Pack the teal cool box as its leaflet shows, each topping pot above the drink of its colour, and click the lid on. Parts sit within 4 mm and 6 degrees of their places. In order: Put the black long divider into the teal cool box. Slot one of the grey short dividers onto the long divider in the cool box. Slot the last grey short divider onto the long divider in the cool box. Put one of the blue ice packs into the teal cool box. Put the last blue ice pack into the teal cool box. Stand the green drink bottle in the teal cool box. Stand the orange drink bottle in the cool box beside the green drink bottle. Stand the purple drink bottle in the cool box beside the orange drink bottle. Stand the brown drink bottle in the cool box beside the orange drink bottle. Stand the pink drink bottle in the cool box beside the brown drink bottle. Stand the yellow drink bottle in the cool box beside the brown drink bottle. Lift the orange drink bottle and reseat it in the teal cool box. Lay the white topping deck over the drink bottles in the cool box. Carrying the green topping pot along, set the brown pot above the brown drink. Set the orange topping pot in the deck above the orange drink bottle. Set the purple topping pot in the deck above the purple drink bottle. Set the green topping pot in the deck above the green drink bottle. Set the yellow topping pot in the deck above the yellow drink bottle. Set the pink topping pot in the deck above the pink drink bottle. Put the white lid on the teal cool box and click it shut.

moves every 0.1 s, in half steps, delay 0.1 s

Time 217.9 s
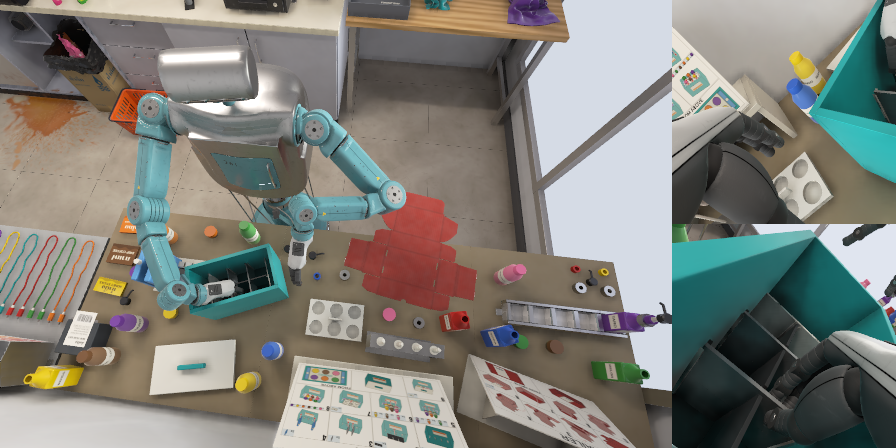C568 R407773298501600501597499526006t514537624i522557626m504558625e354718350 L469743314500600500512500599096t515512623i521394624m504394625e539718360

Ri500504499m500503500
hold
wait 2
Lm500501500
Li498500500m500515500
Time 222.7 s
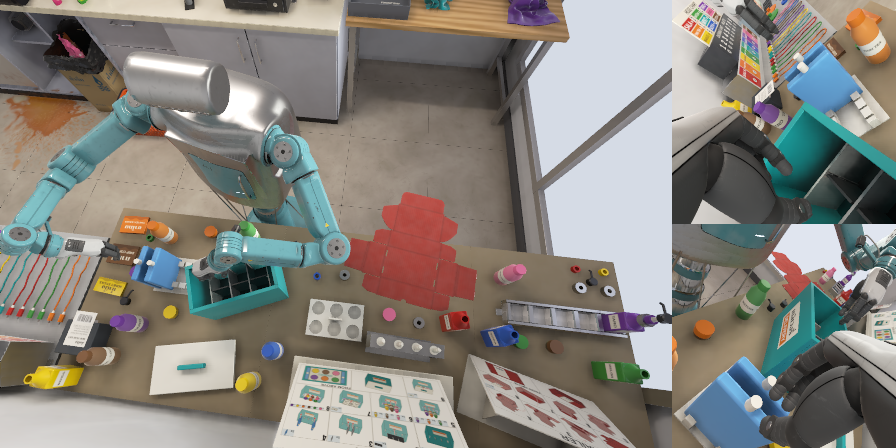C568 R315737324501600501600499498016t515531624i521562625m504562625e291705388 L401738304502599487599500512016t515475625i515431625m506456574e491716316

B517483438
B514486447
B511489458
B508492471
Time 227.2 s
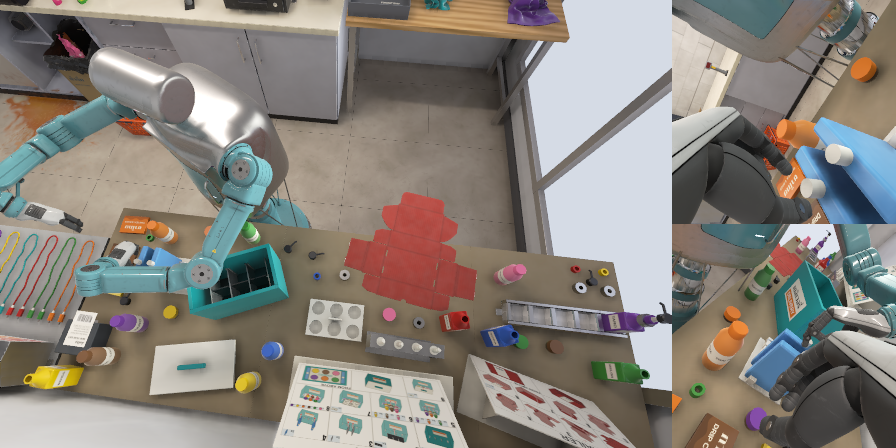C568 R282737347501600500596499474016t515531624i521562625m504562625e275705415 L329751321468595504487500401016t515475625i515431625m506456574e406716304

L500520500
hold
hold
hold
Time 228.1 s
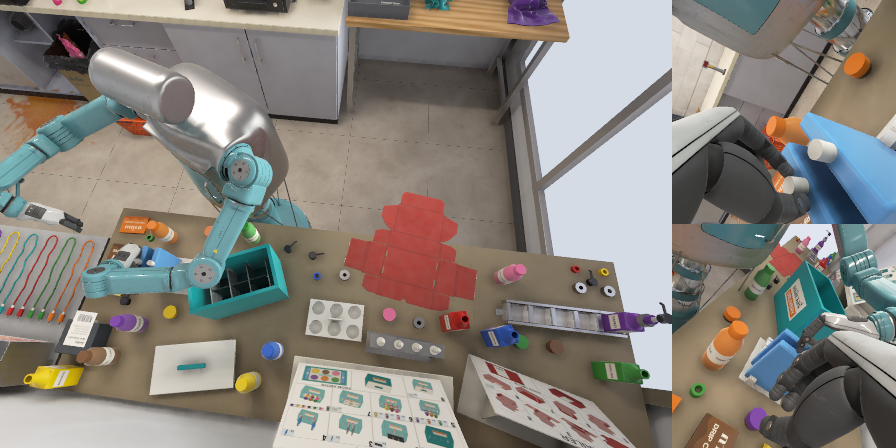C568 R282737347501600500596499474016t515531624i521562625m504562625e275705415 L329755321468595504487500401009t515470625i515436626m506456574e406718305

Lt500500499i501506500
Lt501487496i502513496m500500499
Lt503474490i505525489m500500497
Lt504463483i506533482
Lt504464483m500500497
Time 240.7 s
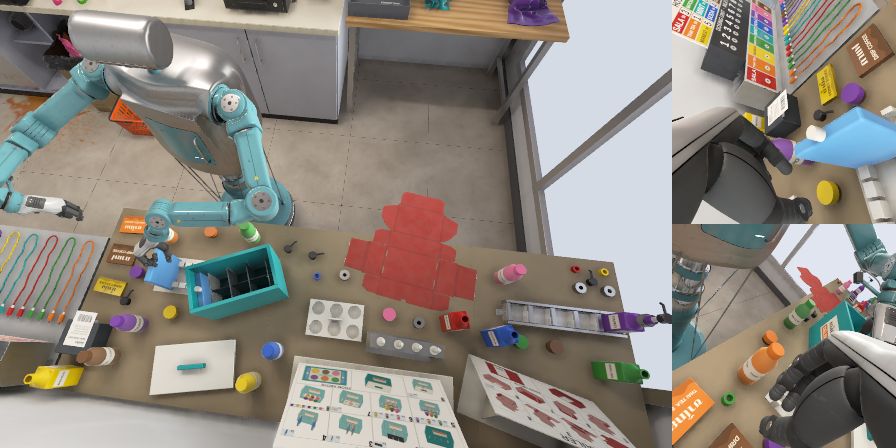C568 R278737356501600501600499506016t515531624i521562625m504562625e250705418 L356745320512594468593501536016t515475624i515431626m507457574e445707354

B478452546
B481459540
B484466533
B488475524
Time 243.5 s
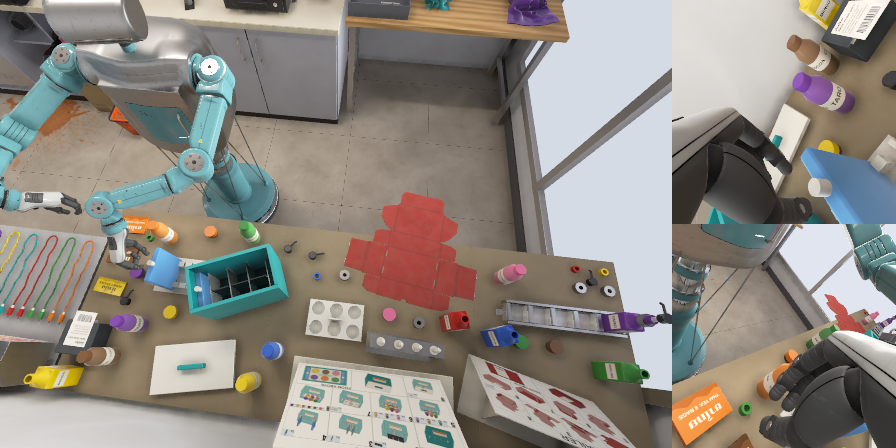C568 R275737361501600501597499525016t515531624i521562625m504562625e235705416 L339746320532595496515499599016t515475624i515431626m507457574e391705383

hold
hold
L499516502
L499532502
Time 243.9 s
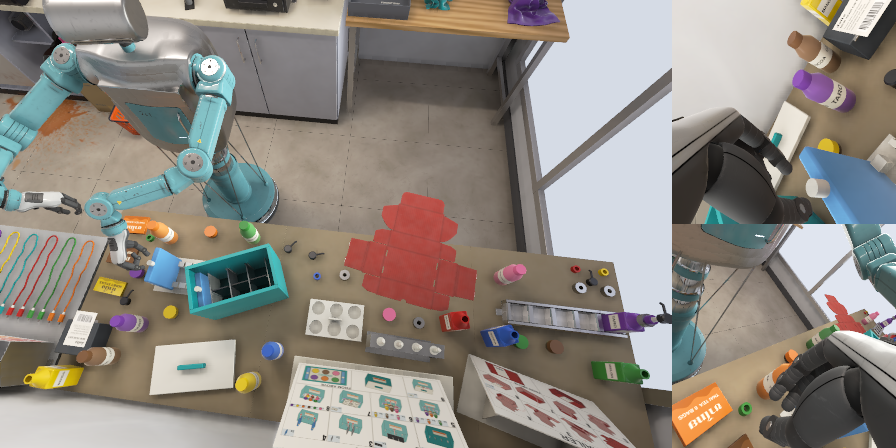C568 R275737361501600501597499525016t515531624i521562625m504562625e235705416 L339748320532595496513500599016t515475624i515431626m507457574e390705383

L499538502e501512503
L500530500
L500518500
hold
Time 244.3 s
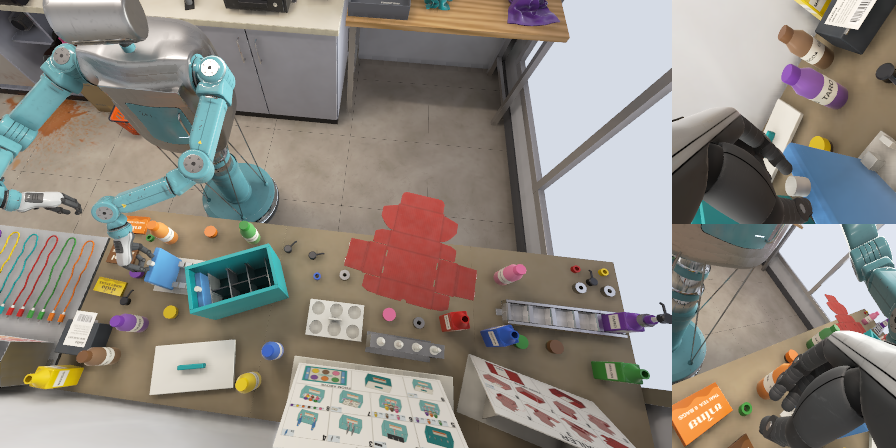C568 R275737360501600501597499525016t515531624i521562625m504562625e235705416 L339755320533594496513499599016t515475624i515431626m507457574e390708384

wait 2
Lt500496500i500506500
hold
Li500506499
Lt499497500i500506499
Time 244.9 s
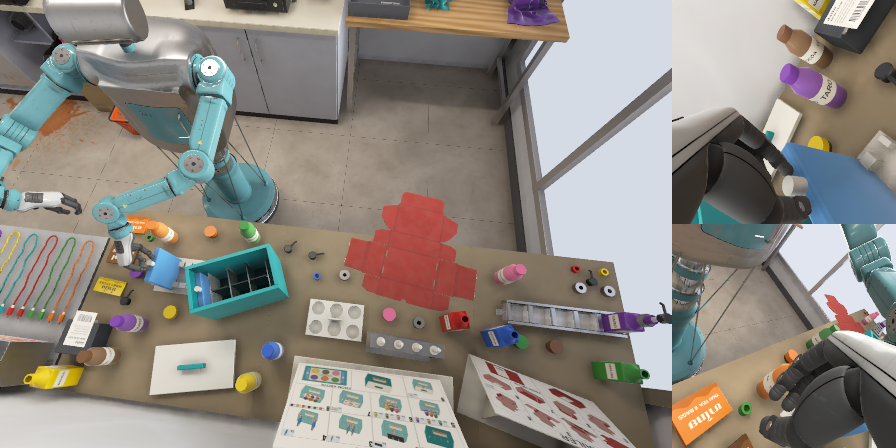C568 R275737361501600501597499525016t515531624i521562625m504562625e235705416 L339755320532595496513499599013t516473624i515433626m507457574e390708384

Lt499497500i500505500
Lt500497500i500499500
Lt500496500i500498500
Lt500496500
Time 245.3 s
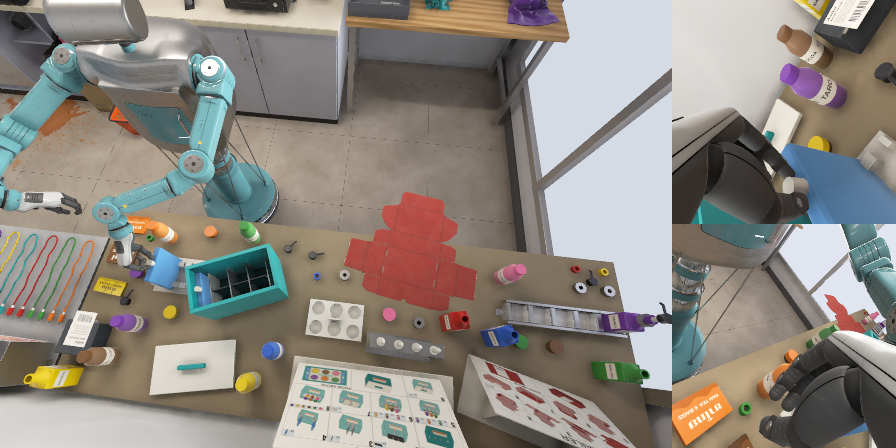C568 R275737361501600501597499525016t515531624i521562625m504562625e235705416 L339755320532595496513499599007t515469624i515437626m507457574e390708384

Lt501495498i501508498
Lt502485495i503519494m500500497
Lt502482493i503521493
Lt501481493m500500497
L500490500i503519493m500500497
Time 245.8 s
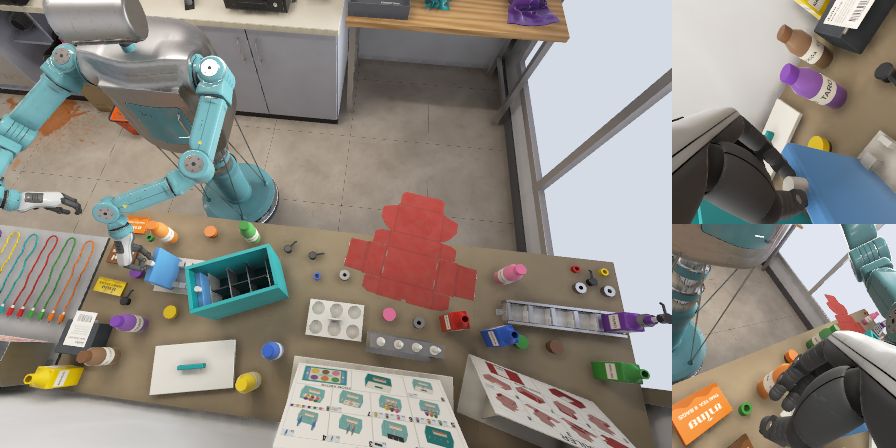C568 R275737360501600501597499525016t515531624i521562625m504562625e235705416 L339755320532595496513500599004t516467624i516440625m507457571e390708384

L500470500m500500497
L500446500497498501500t502479492i504520491m500500497
L498428499t502476490i504524489m500500497
L498412499500496500500t503473488i505527487m500500497
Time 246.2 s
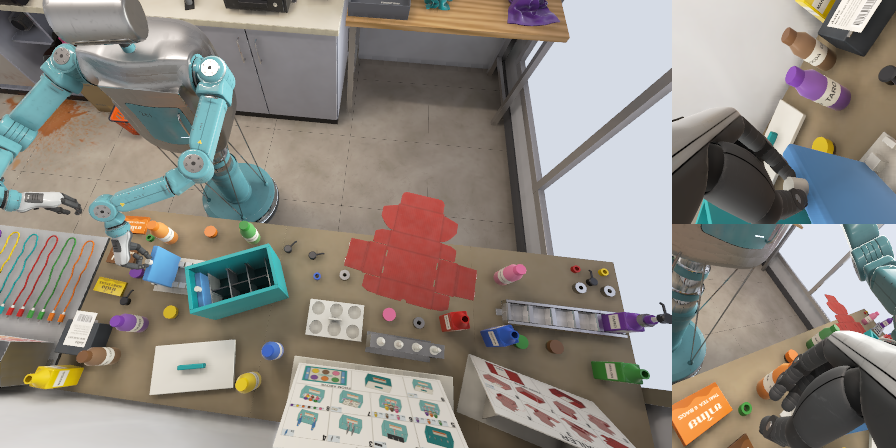C568 R275737360501600501597499525016t515531624i521562625m504562625e235705416 L339750320532595496513500599003t515467624i516440625m507456568e390706383

L500400500500494500500t503470486i503529485m500500497
L500392500500492500500t506468484i503531483m500500497
L500388500500492500500t507468485m500499498e482432495
L504386500501490498500e480428499
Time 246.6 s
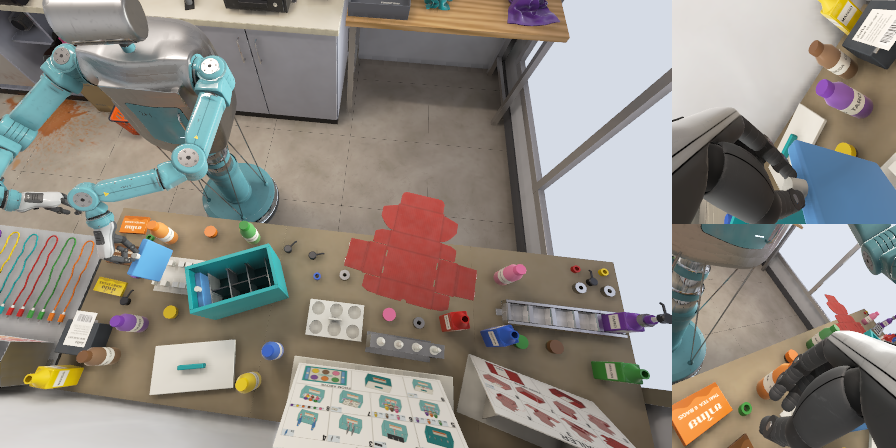C568 R275737360501600501597499525016t515531624i521562625m504562625e235705416 L339733320532595497510500600002t513466623i517441625m507456565e389697381

L512386499501490498500e483432503
L525392499500490500500e499436502
L547400497500490500500
L572424494500488500500
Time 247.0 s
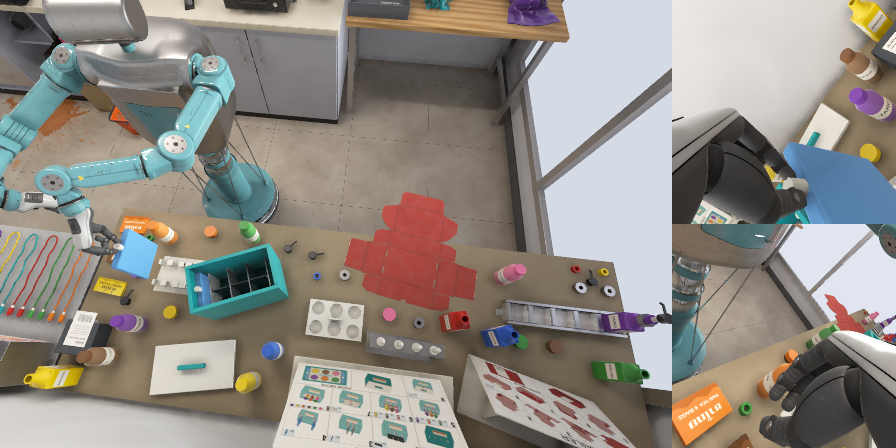C568 R275737360501600501597499525016t515531624i521562625m504562625e235705416 L341707320532595499502500600003t515466624i516441625m507455563e386683381

L593456493500490500500e573472492
L606480493500490500500e597476495
L611492493501490498500e598486500
L611494493501490498500e588498504
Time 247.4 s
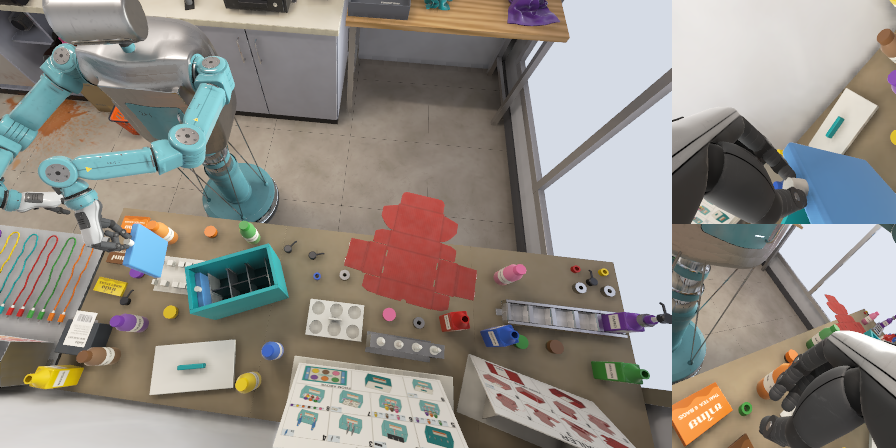C568 R275737360501600501597499525016t515531624i521562625m504562625e235705416 L360697318532595501494500600003t515466624i516441625m507455563e400676380

L611496493500492500500e582508506
L611492493500492500500e582506515
L613496494500490500500e578506519
L611494493500490500500e571504520
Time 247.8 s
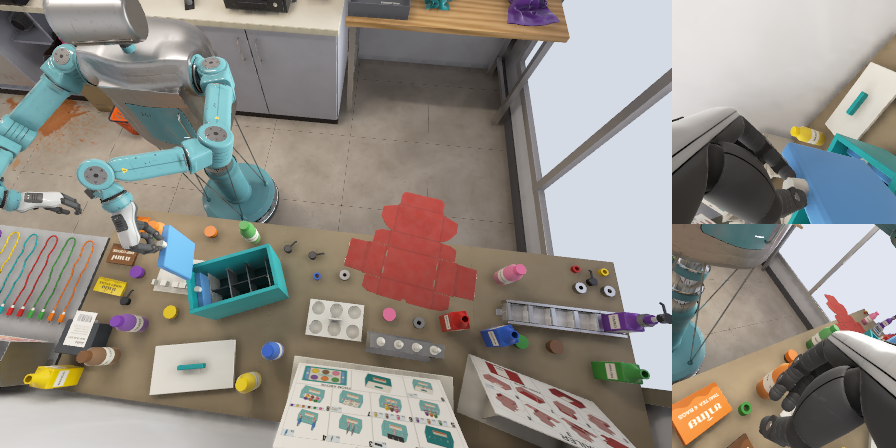C568 R275737360501600501597499525016t515531624i521562625m504562625e235705416 L383696317532595504488500599003t515466624i516441625m507455563e419677381

L611496493501490498500e567504523
L611494493501492498500
L611492493500492500500
L611494493500492500500
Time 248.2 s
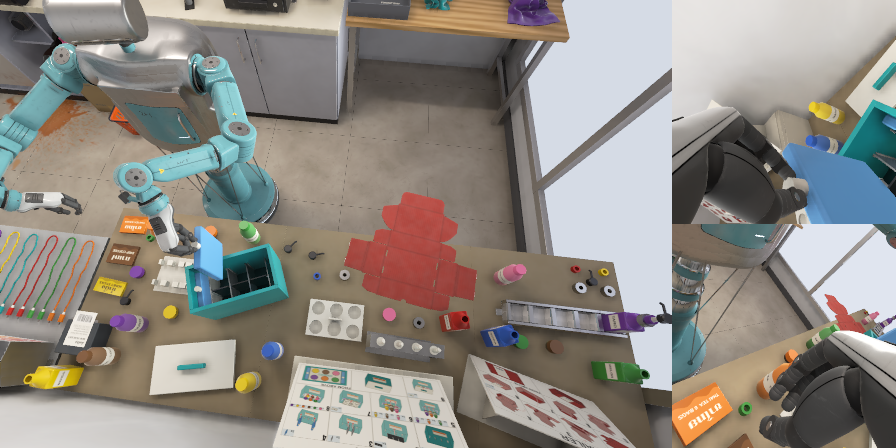C568 R275737360501600501597499525016t515531624i521562625m504562625e235705416 L407696315532595506482500598003t515466624i516441625m507455563e433677386

L611496493501490498500
L602498493500490500500
L588506495500492500500
L564514497498494499500
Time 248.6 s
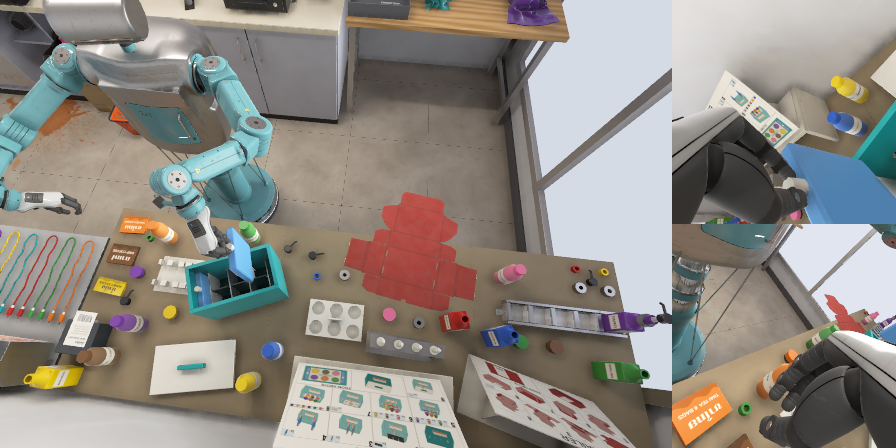C568 R275737360501600501597499525016t515531624i521562625m504562625e235705416 L429695314531595508475500597003t515466624i516441625m507455563e443678391

L539520497498496499500
L519518498
L504508500500498500500
hold
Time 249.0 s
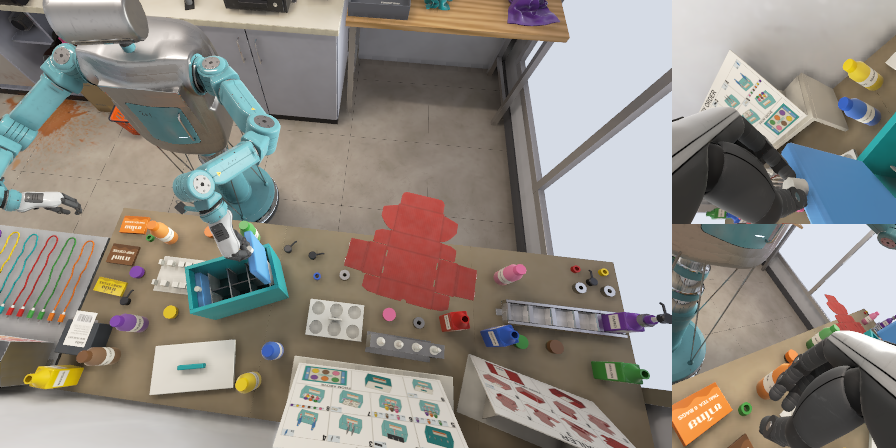C568 R275737360501600501597499525016t515531624i521562625m504562625e235705416 L439700313531595509472500596003t515466624i516441625m507455563e447681393

hold
hold
L495510497503498495500e493498496
L491524495503496490500e490498493
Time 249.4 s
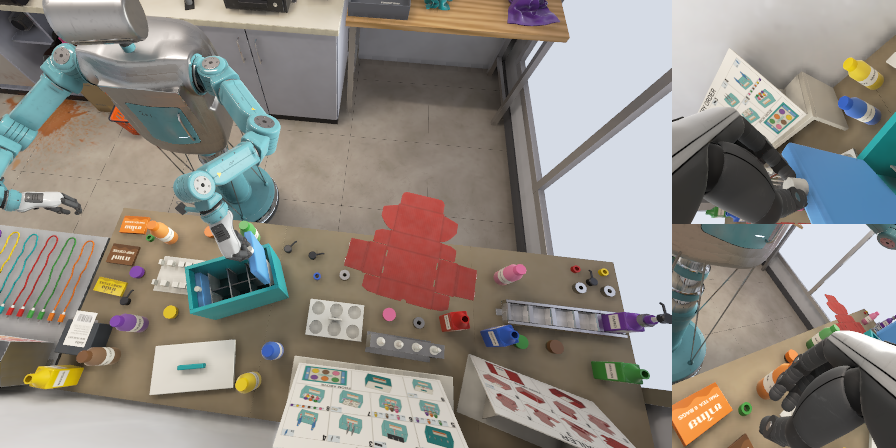C568 R275737360501600501597499525016t515531624i521562625m504562625e235705416 L439700313531595509471500596003t515466624i516441625m507455563e447681393

L499538497502496492500e500512500
L510548503
L515556505
L512560504
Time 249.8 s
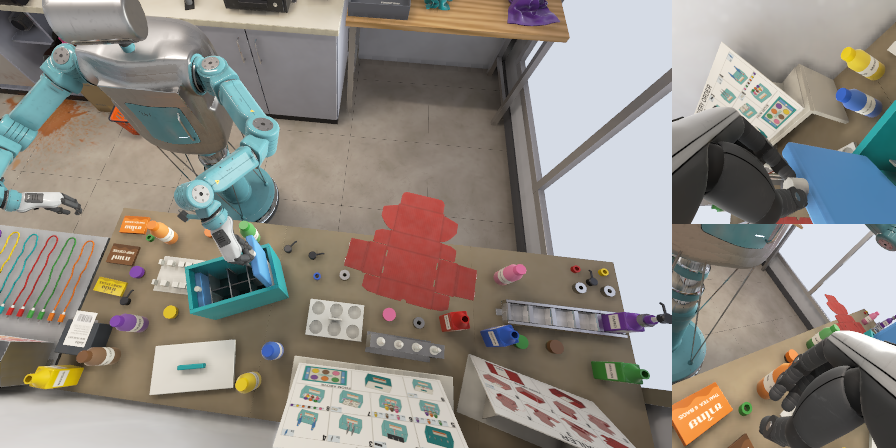C568 R275737360501600501597499525016t515531624i521562625m504562625e235705416 L440707313535593511469500595003t515466624i516441625m507455563e447683393

L504562502
L500560500
L501546503
L501534503
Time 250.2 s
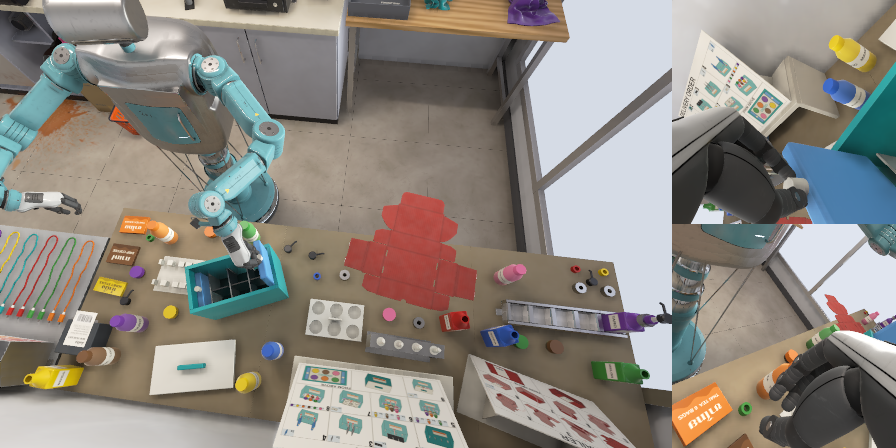C568 R275737360501600501597499525016t515531624i521562625m504562625e235705416 L441721313535593511469500595003t516466624i516441625m507455563e449689395

L499526502
L498522499
L500512500
hold
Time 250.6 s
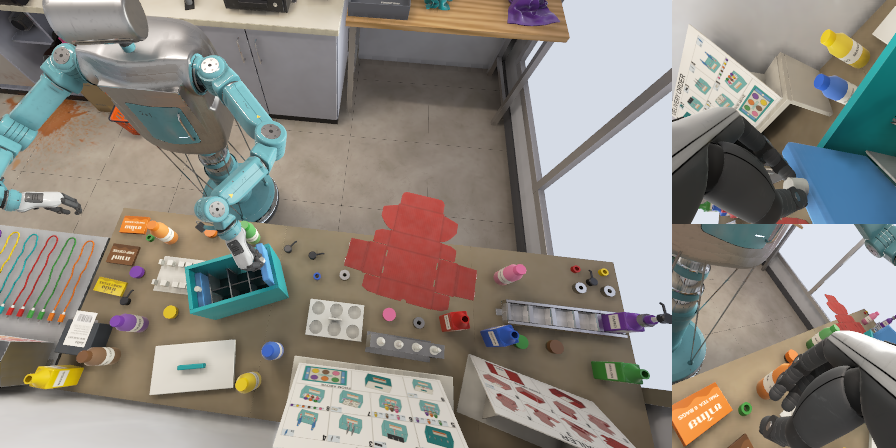C568 R275737360501600501597499525016t515531624i521562625m504562625e235705416 L441727313535593511469500595003t515466624i516441625m507455563e450692396

hold
hold
hold
hold
hold
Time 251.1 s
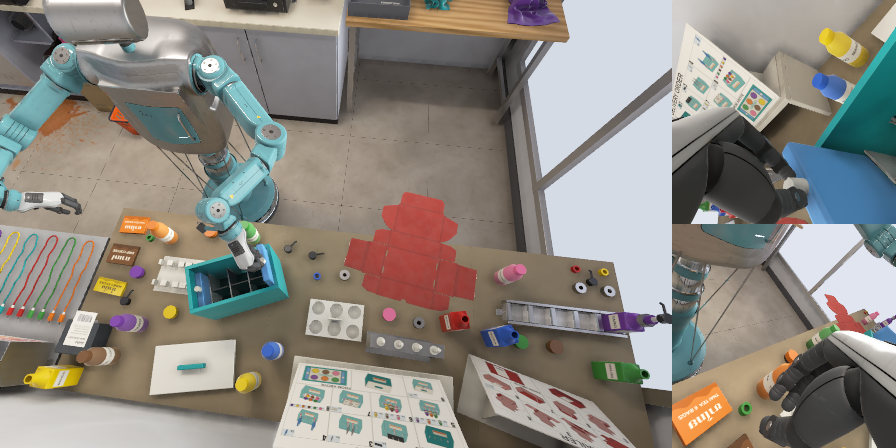C568 R275737360501600501597499525016t515531624i521562625m504562625e235705416 L441728313535593511469500595003t515466624i516441625m507455563e450693396

hold
L498512499
L496530498
L496550500e501514503
L497558501
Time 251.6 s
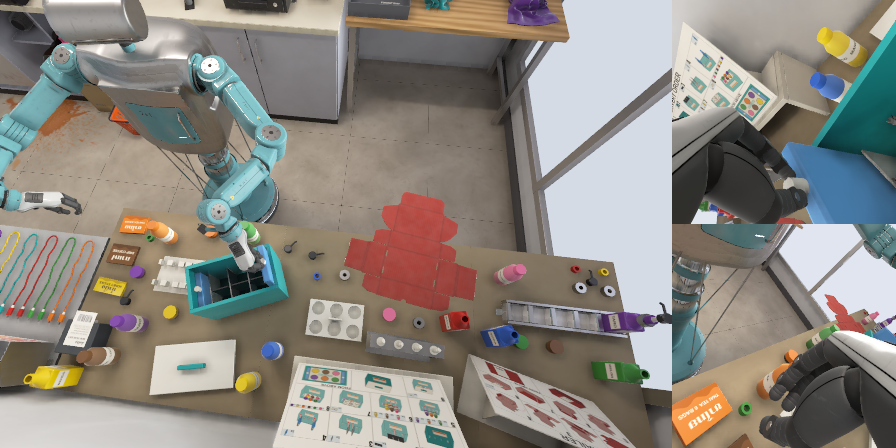C568 R275737360501600501597499525016t515531624i521562625m504562625e235705416 L441731313535593511469500595003t516466624i516441625m507455563e450694396

L499564502
L500566500
L500562500
L497550501
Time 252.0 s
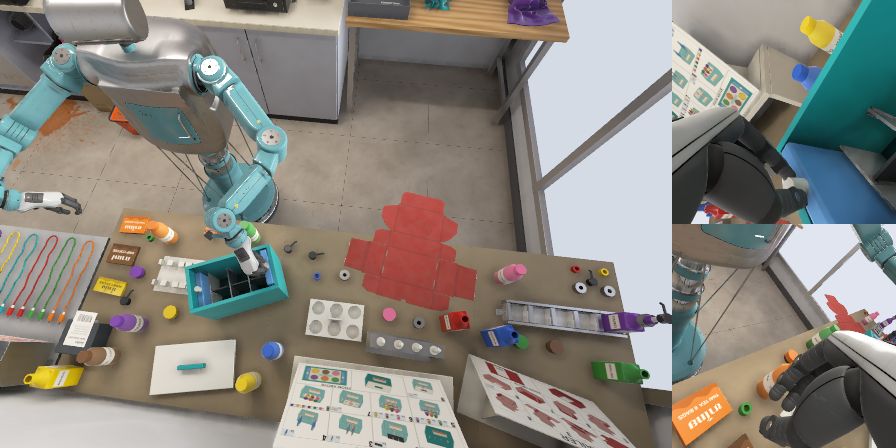C568 R275737360501600501597499525016t515531624i521562625m504562625e235705416 L441745313535593511469500595003t516466624i516441625m507455563e450699397

L497534501
L496522500
hold
hold
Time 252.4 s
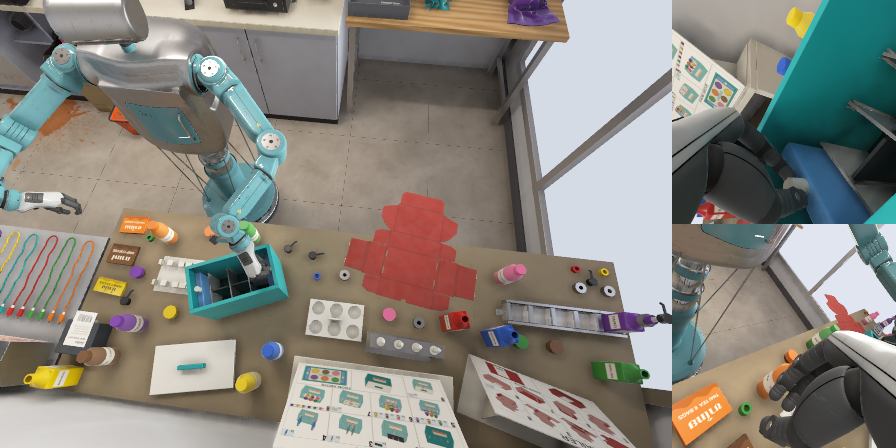C568 R275737360501600501597499525016t515531624i521562625m504562625e235705416 L440753313535593511469500595003t515466624i516441625m507455563e449702397

hold
L500504500t504475490i505524490
Lt501491497i501509497
Lt500501500i500499500
Lt500501500
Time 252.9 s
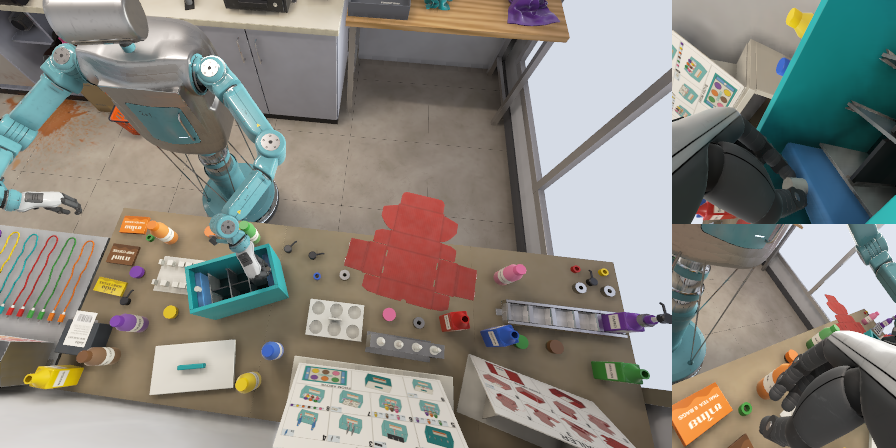C568 R275737361501600501597499525016t515531624i521562625m504562625e235705416 L440753313535593511469500595003t515466624i516441625m507455563e448702397

Lt500502500i500499500
Lt500502500i500499500
Lt501506500i500495500m500500502
Lt501507500i500492499m500501505
